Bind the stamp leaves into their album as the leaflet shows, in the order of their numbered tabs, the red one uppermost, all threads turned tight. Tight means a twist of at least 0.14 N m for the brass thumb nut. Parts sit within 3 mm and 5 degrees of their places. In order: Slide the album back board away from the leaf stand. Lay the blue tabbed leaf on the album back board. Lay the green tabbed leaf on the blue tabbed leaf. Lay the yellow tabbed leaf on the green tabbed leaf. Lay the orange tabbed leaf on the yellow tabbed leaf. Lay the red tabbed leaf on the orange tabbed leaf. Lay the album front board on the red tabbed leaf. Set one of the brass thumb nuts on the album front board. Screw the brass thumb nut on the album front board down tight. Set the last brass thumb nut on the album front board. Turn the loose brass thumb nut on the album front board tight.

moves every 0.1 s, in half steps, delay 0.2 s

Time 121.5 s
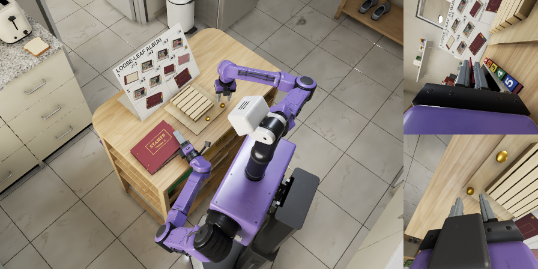C560 R542846497500600500401500488040e622791473 L484845450446496584516598515028e482835328

R500552500 L515498513
R500550500 L522498519500500500500
R502538499 L526496521
R502524499 L527492522
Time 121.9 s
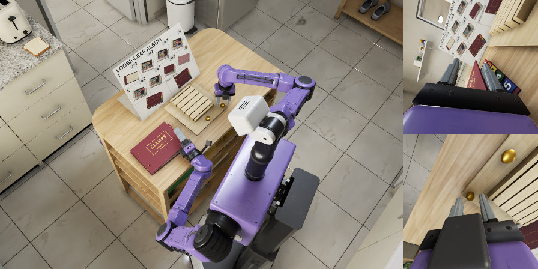C560 R542855497500600500401500488040e622791474 L486845452446496584516598515052e483835329

R500510500 L523480520
R500504500500500500460 L516464518
L494448515503498500500
L471438512504496499500
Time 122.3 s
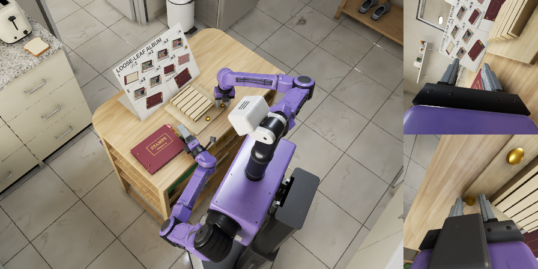C560 R542859497500600500401500488040e622791474 L491843456446496584516598515052e486835333

L437438510507494500500
L412444507507492500500
L392452500508490501500
L384460493508488501500
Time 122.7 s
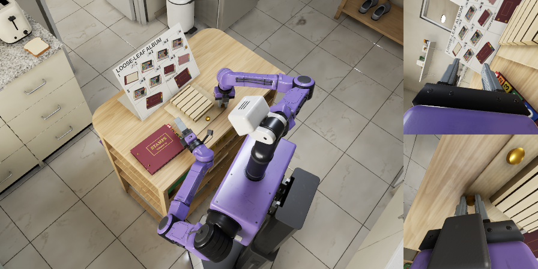C560 R542859497500600500401500488021e621791474 L484832458443494582516597518052e484833335

L379468484507486500500
L380472478507486500500
L380474471506486501500
L381476465504486502500
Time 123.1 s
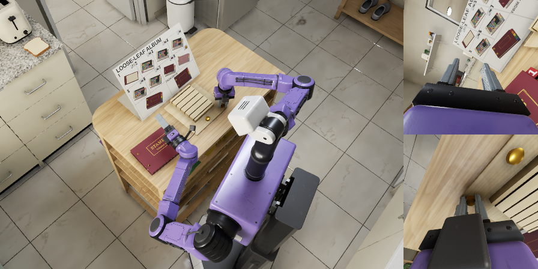C560 R542859497500600500401500488021e621791474 L463825457437490577515596524052e477829333

L382478457504484502500
L384480453506484501500
L386480449504484499500
L388480445503484500500
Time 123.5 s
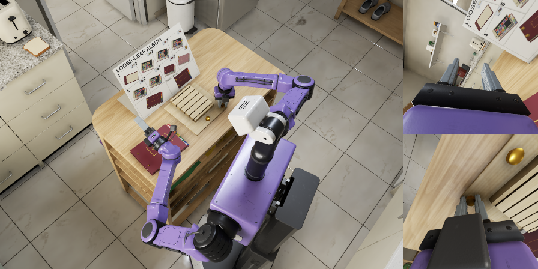C560 R542859497500600500401500488021e621791474 L441821450431487571511595528052e470825329

L388482439503484500500
L392484434504484502500
L394484430504484502500
L399482426504484502500e483486458
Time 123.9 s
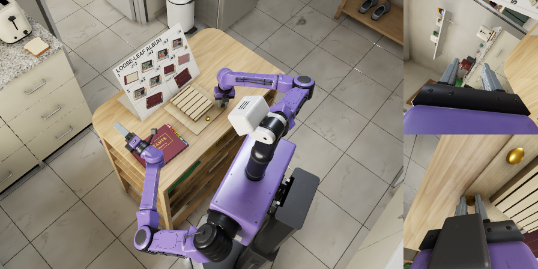C560 R542859497500600500401500488021e621791474 L420817440424486563508595531052e464821322

L401484422503484500500e486488455
L404484417503484500500e488486454
L407484415503484500500e488484454
L411486412501484502500e488482454
